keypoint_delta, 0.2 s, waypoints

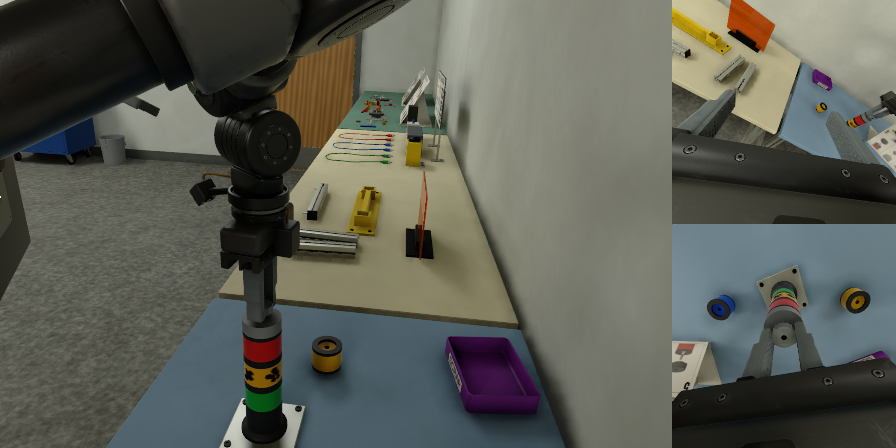R -82 324 527, 0 100 0, 26 0 97, 26. L -398 167 1039, 91 41 -8, 4 -29 -96, 110. Base. Camera 528, 1 37 93, 100 -4 0

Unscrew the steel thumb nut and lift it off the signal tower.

R500499500518501526483501475 L500500500 B500500500
